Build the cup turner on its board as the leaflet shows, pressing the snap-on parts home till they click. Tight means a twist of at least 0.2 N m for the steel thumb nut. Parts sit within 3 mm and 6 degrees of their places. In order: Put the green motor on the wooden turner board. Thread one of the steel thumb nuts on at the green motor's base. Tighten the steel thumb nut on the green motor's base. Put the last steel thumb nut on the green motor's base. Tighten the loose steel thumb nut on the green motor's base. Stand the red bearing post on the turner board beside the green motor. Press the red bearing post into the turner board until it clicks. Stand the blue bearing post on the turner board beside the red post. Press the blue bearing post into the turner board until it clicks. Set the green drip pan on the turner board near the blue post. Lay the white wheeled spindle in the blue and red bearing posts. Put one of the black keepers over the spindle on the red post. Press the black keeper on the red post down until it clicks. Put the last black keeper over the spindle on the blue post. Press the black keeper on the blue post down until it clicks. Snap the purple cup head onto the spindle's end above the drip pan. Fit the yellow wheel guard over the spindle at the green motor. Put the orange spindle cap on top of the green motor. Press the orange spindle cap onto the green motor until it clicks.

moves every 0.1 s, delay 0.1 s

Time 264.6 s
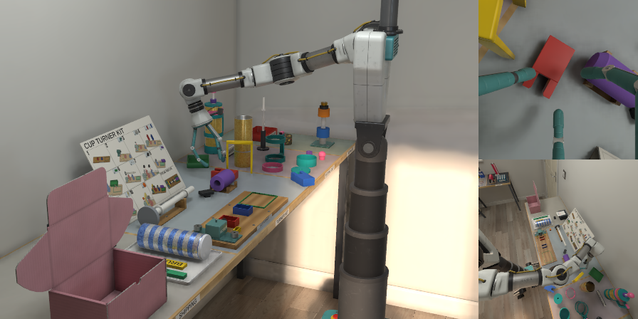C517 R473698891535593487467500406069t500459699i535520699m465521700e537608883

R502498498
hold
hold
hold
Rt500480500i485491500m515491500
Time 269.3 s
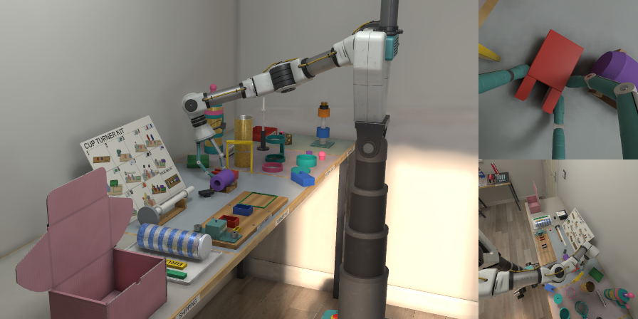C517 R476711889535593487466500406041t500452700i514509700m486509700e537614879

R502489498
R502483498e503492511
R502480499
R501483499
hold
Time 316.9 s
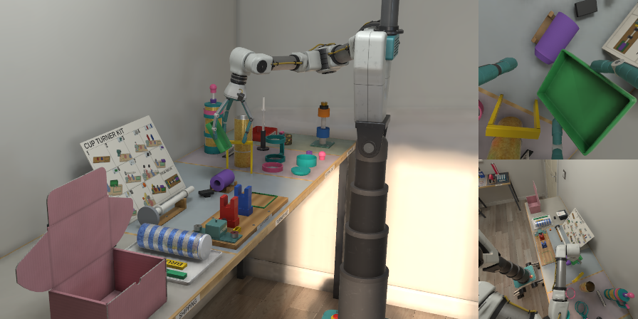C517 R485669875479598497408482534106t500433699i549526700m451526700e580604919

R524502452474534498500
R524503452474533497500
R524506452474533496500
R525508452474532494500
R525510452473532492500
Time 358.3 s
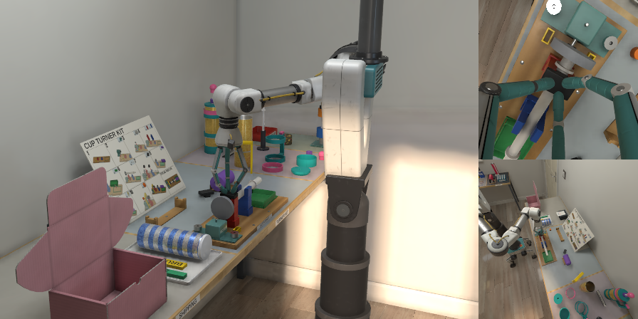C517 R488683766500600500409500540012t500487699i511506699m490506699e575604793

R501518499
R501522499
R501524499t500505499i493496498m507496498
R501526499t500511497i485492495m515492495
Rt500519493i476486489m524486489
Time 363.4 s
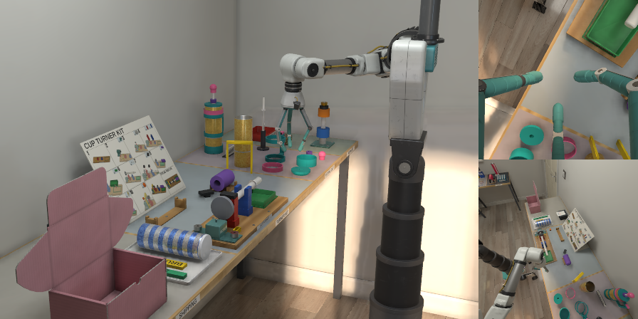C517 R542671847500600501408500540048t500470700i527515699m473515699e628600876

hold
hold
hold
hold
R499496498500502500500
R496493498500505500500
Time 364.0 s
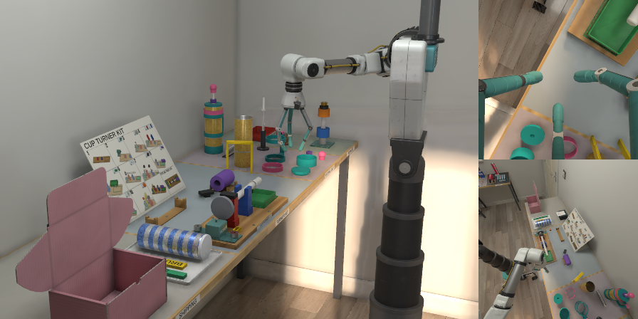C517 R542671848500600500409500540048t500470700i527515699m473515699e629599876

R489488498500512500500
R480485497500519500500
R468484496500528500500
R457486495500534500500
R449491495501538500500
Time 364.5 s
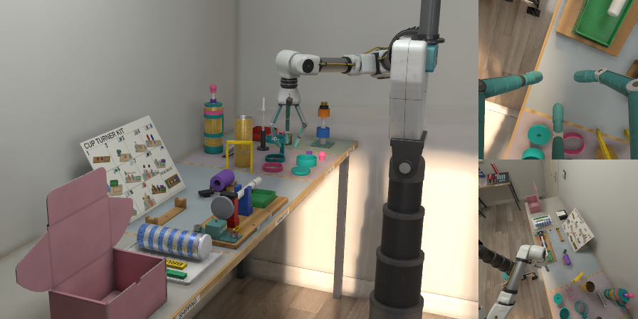C517 R537667847500600500418500557048t500470700i527515699m473515699e623602875

R445496494501540500500
R444502494501541500500
R443506494501541501500
R444509494500541501500
R444512494500540501500
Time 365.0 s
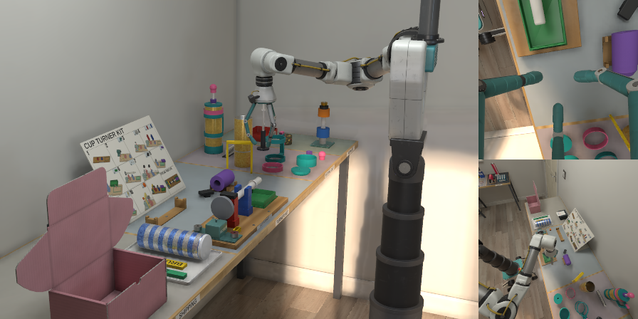C517 R515666846501600500460500592048t500470700i527515699m473515699e602611868

R445514494501540501500
R445516494501540500500e452509470
R446518494501541500500e453506468
R447519494501541501500
R448522495501541501500
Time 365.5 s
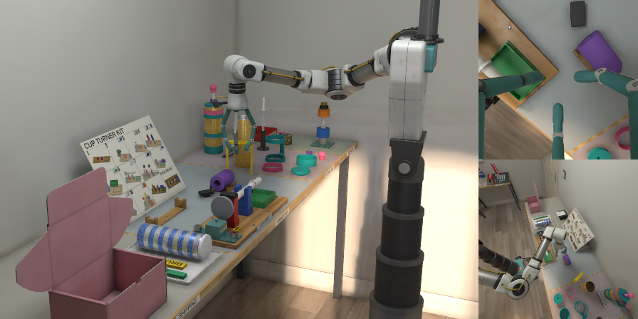C517 R492673844501600499516500599048t500470700i527515699m473515699e581616856

R450525495501540501500
R453529495501540501500
R457533495501539501500
R465536496501535501500
R474537497501530501500
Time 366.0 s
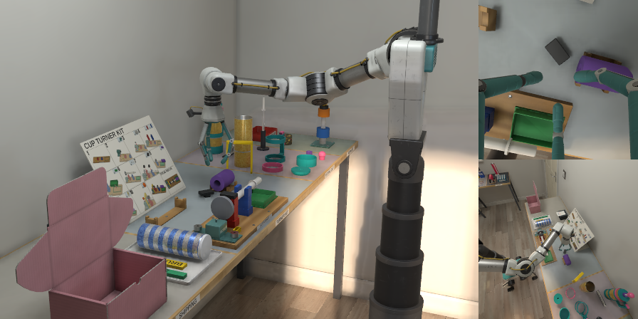C517 R471684842501600499567500574048t500470700i527515699m473515699e563617839

R484534498501521501500
R492528498502513501500
R497517499501507501500
hold
R501502499
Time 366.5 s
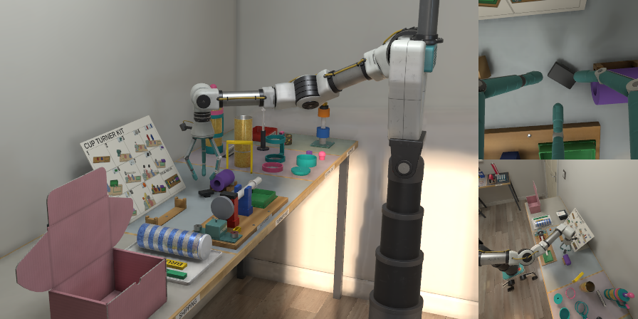C517 R464697841501600500586499551048t500470700i527515699m473515699e555617827

hold
hold
hold
R501502498
R501506498
R502515498501501500500
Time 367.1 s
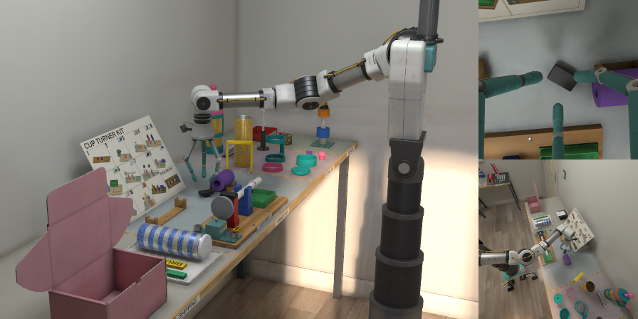C517 R464698841500600500586500550048t500470700i527515699m473515699e555618827

R502523498501502501500
R502527499
R502527499
R501521499
R501515498
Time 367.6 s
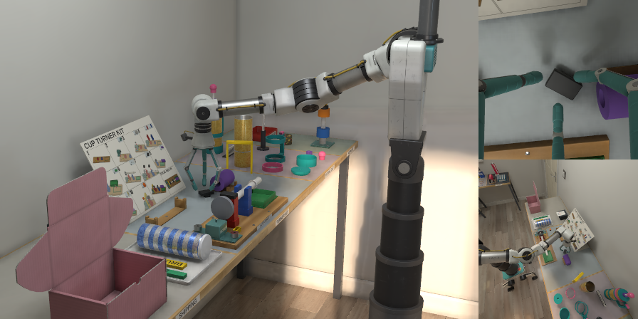C517 R464707841500600500587500549048t500470700i527515699m473515699e554619823

R501508499
hold
hold
hold
hold
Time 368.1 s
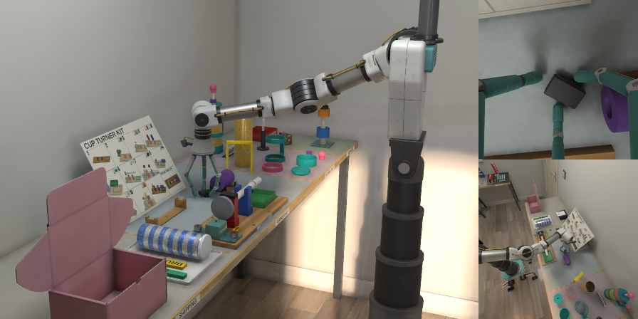C517 R463712841500600500587500549048t500470700i527515699m473515699e552619820

hold
hold
R504498499
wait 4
Rt500504500i498499500m502499500
Rt500506500i496498500m504498500
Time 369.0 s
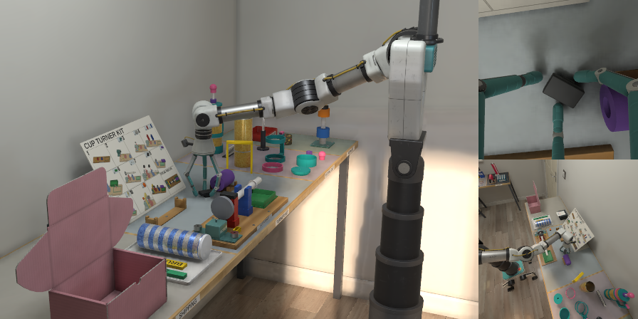C517 R464712842500600500587500549048t500470700i527515699m473515699e553620820

Rt500506500i496498500m504498500
Rt500506500i496498500m504498500
Rt500506500i496498500m504498500
Rt500506500i496498500m504498500
Rt500506500i496498500m504498500
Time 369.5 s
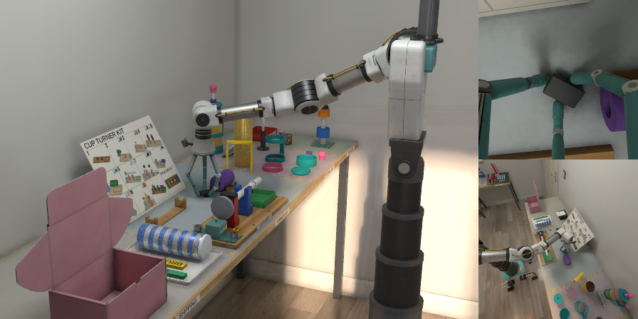C517 R464712841500600500587500549034t500479700i521512699m479512699e553620820

Rt500502500i499499500m501499500
Rt500509497i490494497m510494497
Rt500516493i480488492m520488492
R502497498t500521492i473484489m527484489
R502493498t500518493e499496504
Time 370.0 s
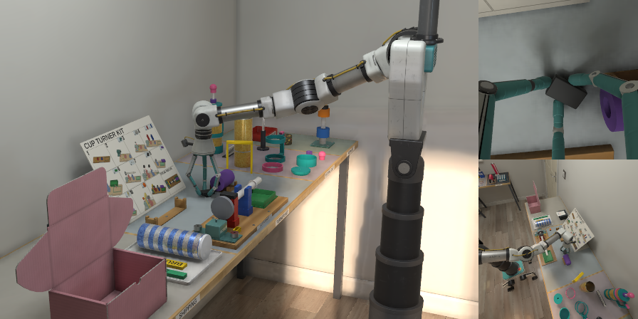C517 R464712841500600500587500549027t500484698i519511699m481511699e553620820

R502489498
R502483499i474486490m526486490
R502481499
R502484499
hold
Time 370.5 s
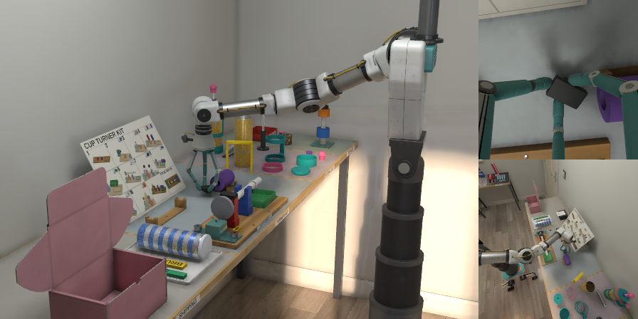C517 R464707841499600500587500549026t500485698i519511699m481511699e554620824

hold
hold
hold
R502495498500498500500
R503491497500495500500
R505484493501487500500
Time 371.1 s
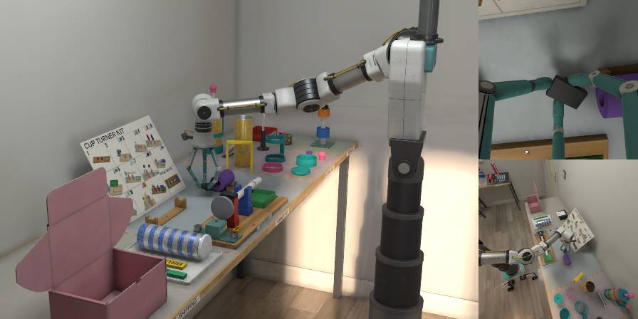C517 R464705841500600500587500550026t500485698i519511699m481511699e555619825

R508476489501480500500t500516495i473487489m527487489
R513469482501471500500
R517465477500465500500e520501527
R521464472500461500500e521500528
R523465469501459500500e520498526
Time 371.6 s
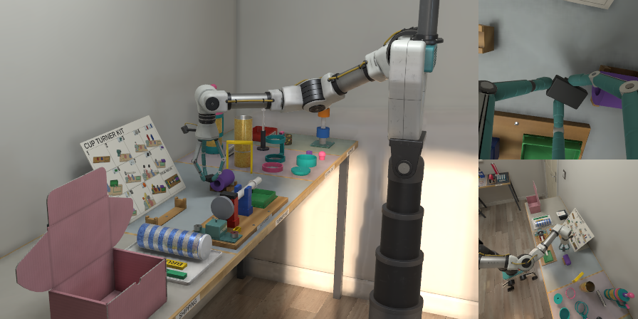C517 R468695836499600501565500576026t500485698i518511699m482511699e560621832

R525467466501459500500
R526470464501459500500
R527473462501459499500
R528475462501458499500
R529476461501458499500
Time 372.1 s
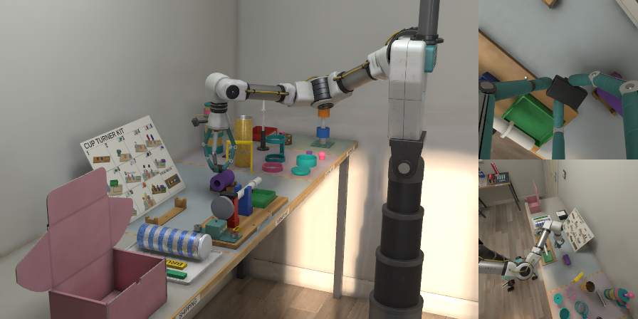C517 R478683823497600502512498599026t500485698i518511699m482511699e568621842

R529478460501458499500e509494513
R529480460501459499500e507492512
R529482459501459499500
R530486458501459499500t500515495i472488489m528488489
R530490458502459499500
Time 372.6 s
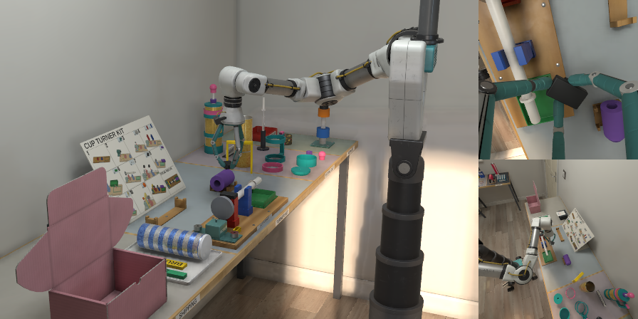C517 R489675807496600503455496589026t500485698i518511699m482511699e572619847

R529497459502459499500
R527504462502461499500
R522513469501465499500
R517519476501472499500
R511521485500481499500
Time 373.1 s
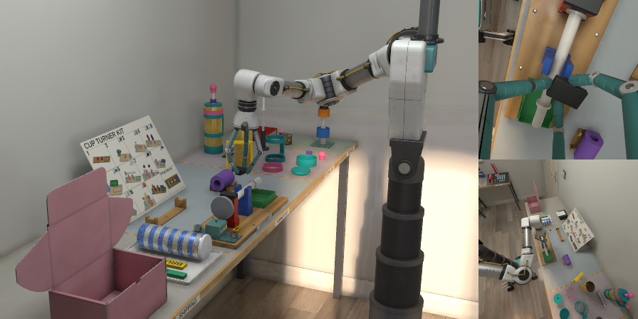C517 R500676792495600503415494553026t500485698i518511699m482512699e573619847

R506518491500488500500
R503512495
R502506498
hold
hold
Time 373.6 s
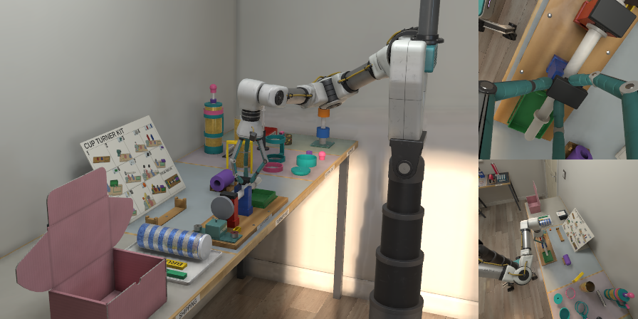C517 R502682790495600503409495540026t500485698i518511699m482512699e574622847

Rt500514496i471488489m529488489
hold
hold
hold
R499499499
hold
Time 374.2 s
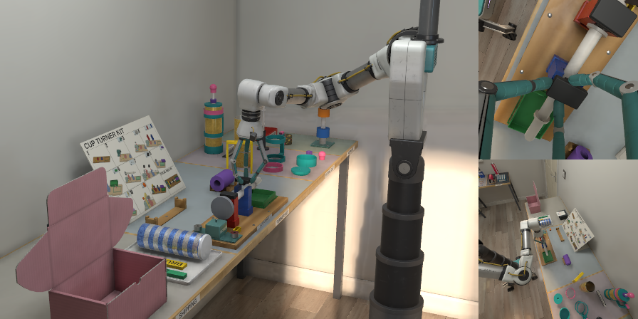C517 R502682790495600503409495540026t500485698i518511699m482512699e575622847

R499499499i471489488m529489488
hold
hold
R500500499
R501502498
R501506498
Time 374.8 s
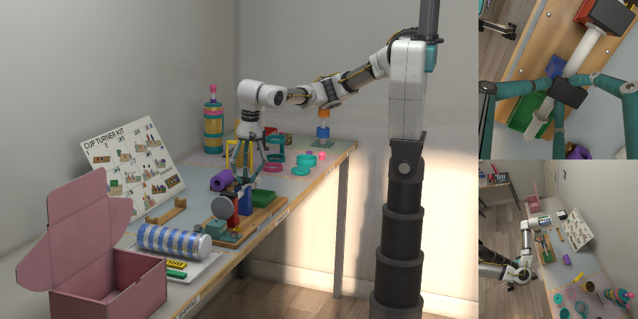C517 R502682790495600503409495540026t500485698i518512699m482512699e574622847

R501508498500500499500
R501508499
R501507499
R501505499
hold
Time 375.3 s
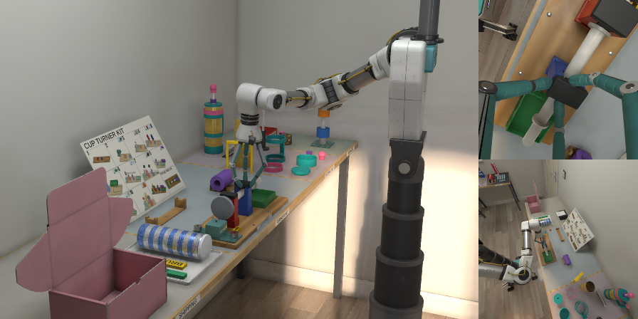C517 R502686790496600502409496540026t500485698i518512699m482512699e575623846

Rt500513496i471490489m528489489
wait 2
Rt500506498i485495495m515494495
Rt500501500i500500501m501500500
Rt500499500i501500500m499500500
Rt500498500i501501500m499501500
Rt500498500i501501500m499501500
Rt500498500i502502500m498501500
Rt500497500i503502500m497502500
R501499498
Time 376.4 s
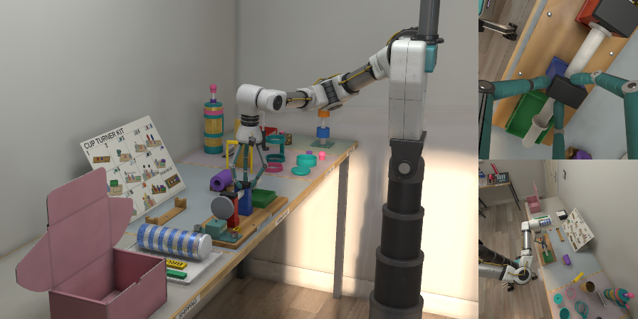C517 R502686790496600502409495540032t500482699i521513699m479513699e575623846

Rt500494500i501500500m499500500
Ri499499500m501499500
Rt500496500
hold
Rt500499500
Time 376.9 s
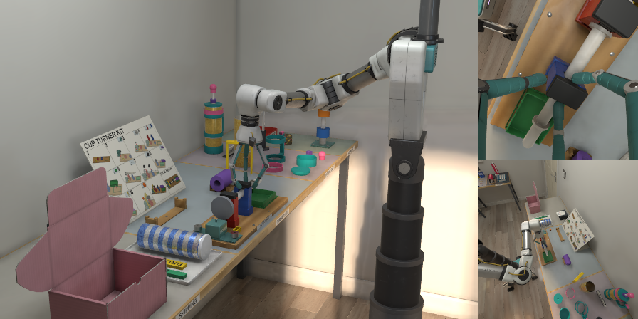C517 R502686790496600502409495540039t500475699i523514699m478513699e575623846

Rt500499500m499500500
Rt500499500
Rt500500501
hold
R501497499
R501494499
R500489499
R499486499e497491504
R497486500
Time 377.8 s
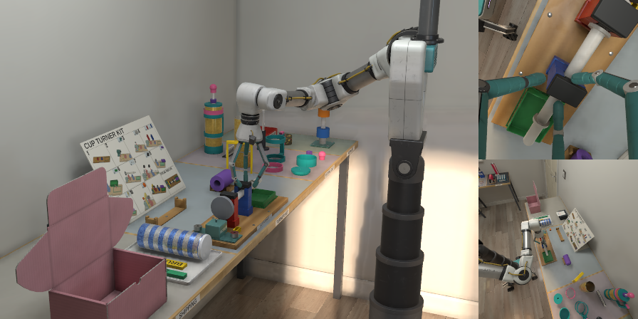C517 R502684790496600502409495540040t500474700i522514699m477513699e575623846

R494488502
R493492502
R493494502
R495496501
hold
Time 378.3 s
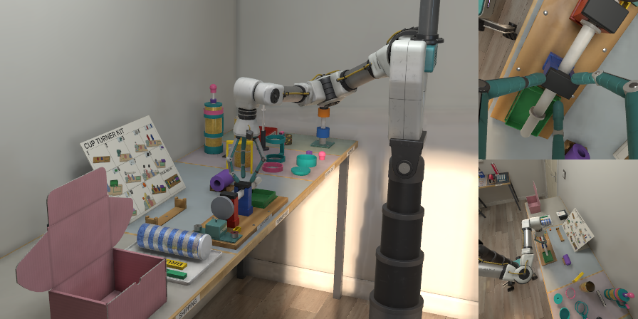C517 R500681791496600502409496540040t500474700i522514699m477513699e573620847

hold
R500499499
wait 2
Rt500506500i496497501m504498501
Rt500512500i491494501m509495501
Rt500512500i490494500m510494500
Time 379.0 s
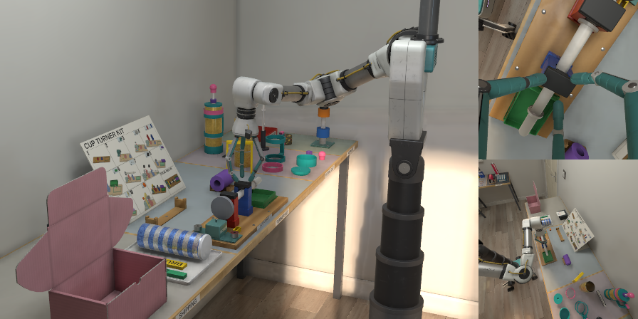C517 R499681791496600502409495540035t500477700i521512700m479513700e572620847

Rt500506500i494497500m505497500
Rt500503500i496498500m505497500
Rt500506498i493496497m507496497
R500500499t500501500i498499500m502499500
Rm500499500
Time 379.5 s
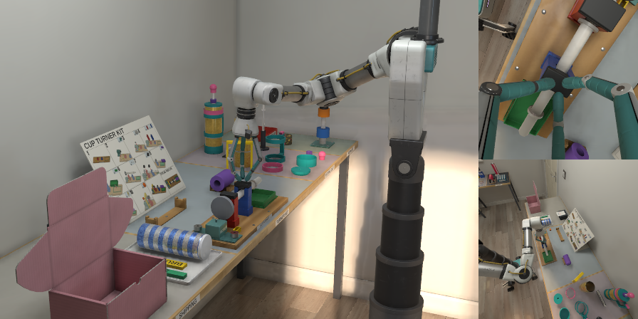C517 R499681791496600502409495540008t500490699i509505699m491506698e572620847

R501501499i502501501m498501501
R501501498
hold
R501501499
R501502499
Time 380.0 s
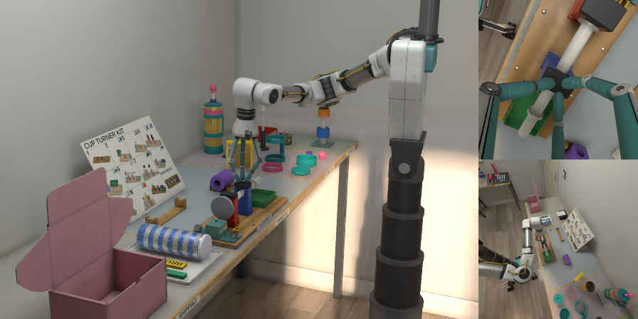C517 R499681791496600502409495540012t500488700i510506699m489506699e572620846

R501503499
R501505499
R500509499
R501513498
R500517499
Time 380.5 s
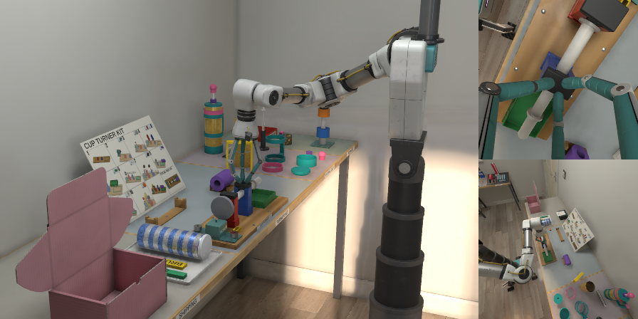C517 R499683791496600502409495540012t500487699i510506699m489506699e573620846

R500521499
R500524499t500502500i497497499m503498499
R500525499t500507498i490494496m510494496
R500525499t500514496i482489493m519489493
Rt500522492i472483487m528484487
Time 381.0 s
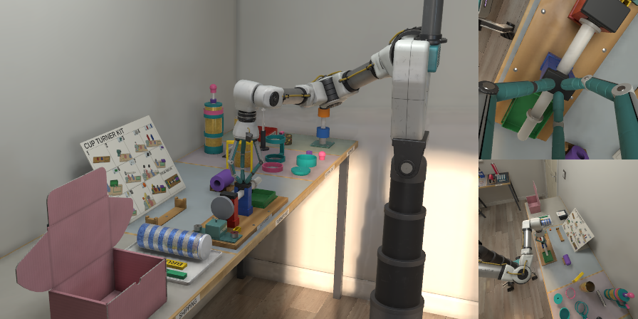C517 R499684791496600502408495540004t500490696i506504697m493504697e573621846

Rt500525491i471482484m530483484
Rt500521492i473485486m527486486
Rt500519494i475486488m526487488
Rt500517494i477487489m524488489
R500519500t500504499i490495496m511496496
R500516500t500479505i517510504m484511504
R500508500t500461505i536521505m466522505
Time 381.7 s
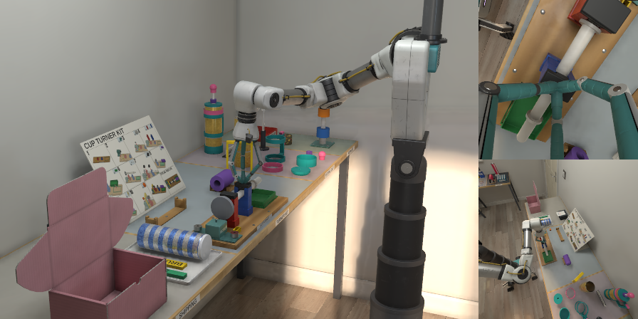C517 R499684791495600502409494540000t500494694i503501695m495500695e573621845

R501498501500499499500t500456506i540524505m461525505
R503485503501496500500t500453505i541525504m460525504
R506472509502491501500t500460503i515509500m484510500
R504461521504483505500t500492500i501501500m499501500
R504461534505476506500t500508500i494497500m506496500
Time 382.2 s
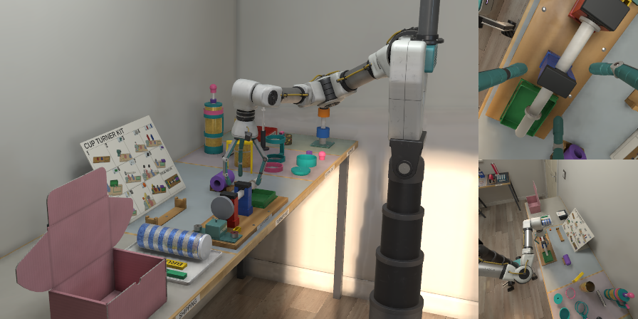C517 R499681792496600503407495537098t500443699i548527699m452528699e573620847

R503471550507469507500t500513500i495497500
R502482561508464507500t500508500m503498500e537472539
R502493568510462507500
R502502571512461506500
R501508571513461506500
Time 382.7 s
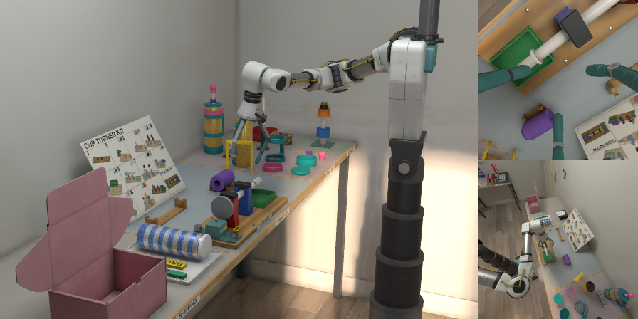C517 R498670813484598507401484495083t500452699i542524699m458524699e584609861

R500513571514461506500
R499517570515461505500
R497521569517461505500
R495527566518462505500
R493532561518463504500e527494509
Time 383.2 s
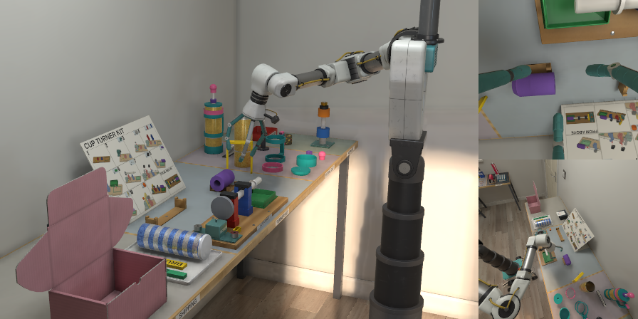C517 R497676842470595513421483441083t500453699i542524699m459524699e601604871

R490536553517467504500
R487537543515472503500
R488535529512480502500
R489528518508487502500
R493518508
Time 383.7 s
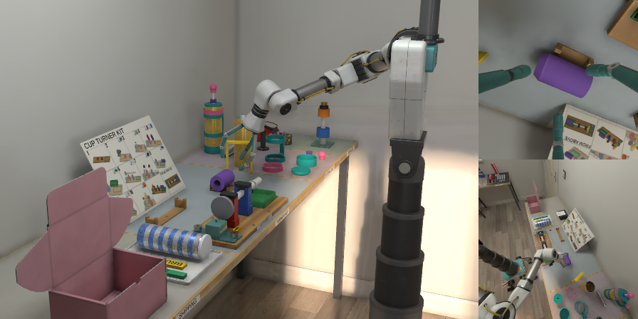C517 R491690864459589518454497411083t500453699i542524699m459524699e608604872

hold
hold
hold
hold
R499502499
R497506500
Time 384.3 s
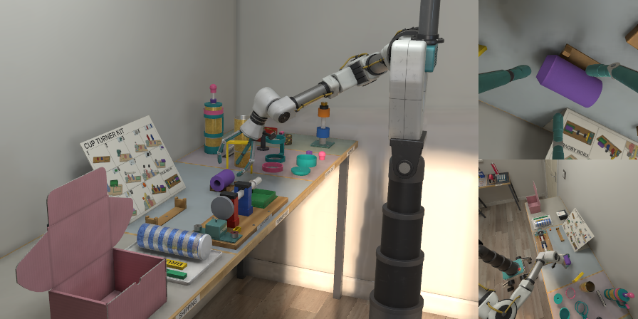C517 R489695866457588519459499409083t500453699i542524699m459524699e607606871

R493514502501500500500
R490521504
R489524505
R489524504
R491519503
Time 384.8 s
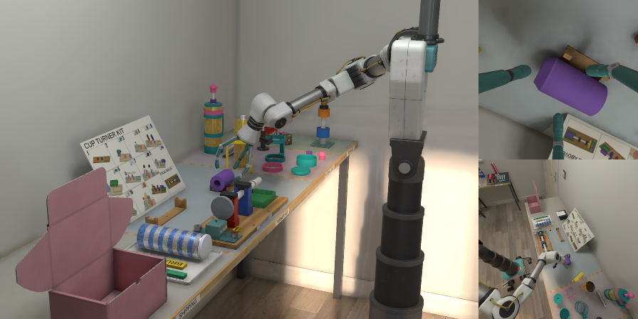C517 R486701867457588519460500409083t500453699i542524699m459524699e603609869

R493514502
hold
hold
hold
hold
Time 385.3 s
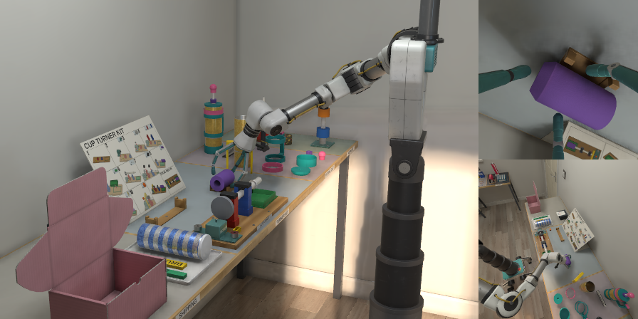C517 R483707869457588519459500409083t500453699i542524699m459524699e600612867

Rt500503500i498499500m502499500
Rt500505500i496498500m504498500
Rt500505500m504498500
Rt500505500i496498500m504498500
Rt500505500i496497500m504498500
Rt500505500i496497500m504498500
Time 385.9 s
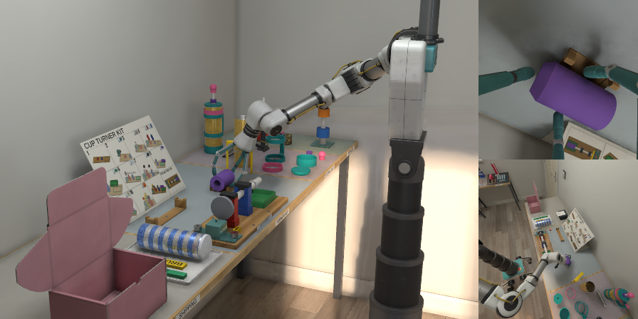C517 R483707869457588519459500409073t500458699i538522699m463522699e600612867

R501499499t500505500i496498500m504498500
Rt500505500i496498500m504497500
Rt500505500i496498500m504497500
Rt500503500
Rt500511498i486492497m514492497
Rt500518495i476486493m524486493
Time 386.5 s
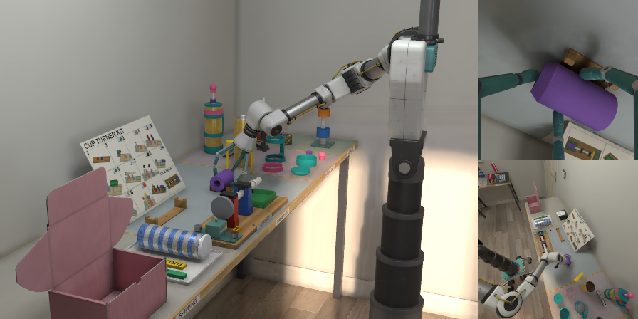C517 R483707869457588519459500409062t500465700i534519700m467519700e600612867

Rt500521494i473484492m527484492
R500495498m527485492
R500491498t500518496i474485493
R500484499
R501479499
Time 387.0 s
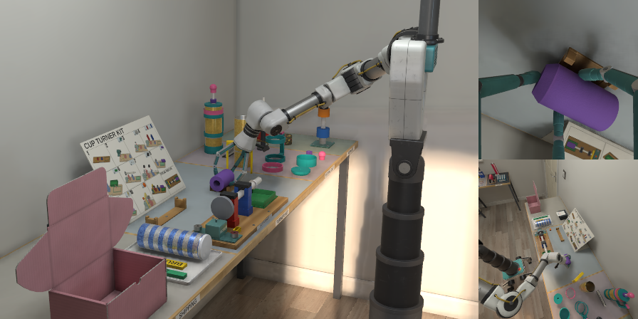C517 R483706869457588519460500409058t500468698i532518699m468519699e601612867

R501476499
R501478498
R500484499
R501491499500500499500
hold
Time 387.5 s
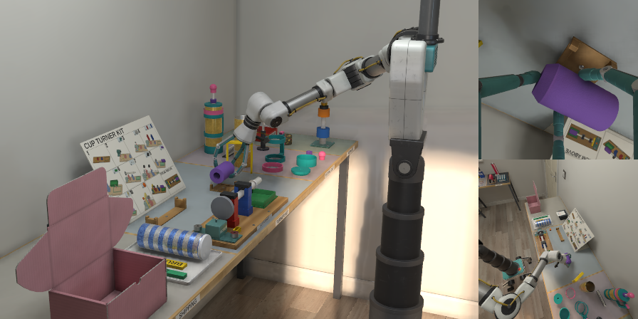C517 R483699869457588519459500409058t500468698i532518699m468519699e602609869

hold
Ri473486493m527485492
hold
R501497498500500501500
R503493498501500502500
R511488496502500504500
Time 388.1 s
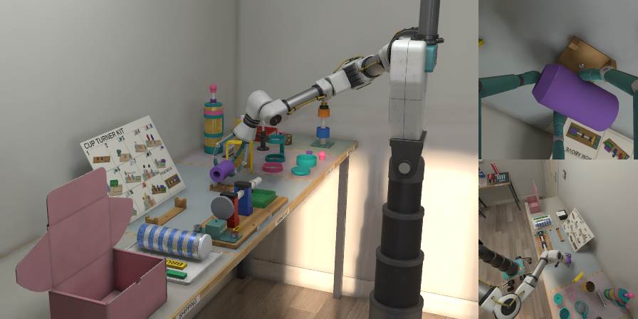C517 R483698869457588519460500409058t500468698i532519699m468519699e602608869

R522483493503500506500
R538481490504500509500
R552482485505500512500e560488514
R563488480505499514500e568487512
R568495475506499515500e568488508
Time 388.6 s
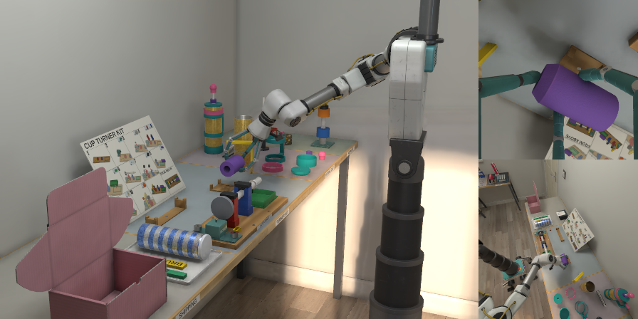C517 R495691866448582524459500409058t500468698i532519699m468519699e615606873

R567502468506499515500
R562506461506499516500t500517496m528486492
R550507456505499515500
R536507454505499513500
R520505457504499510500
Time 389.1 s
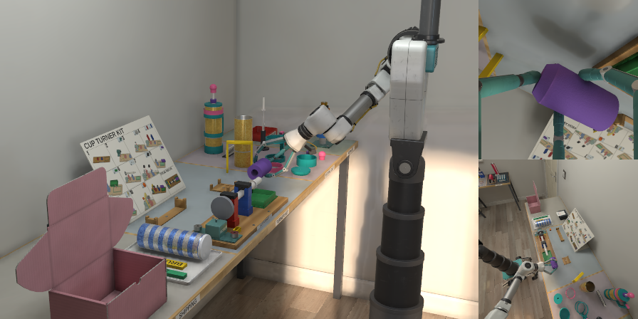C517 R519692854432567529460499408058t500468698i532519699m469519699e637605874

R508502465i472487492
R501500477
R499499487
R500499494500500501500
hold
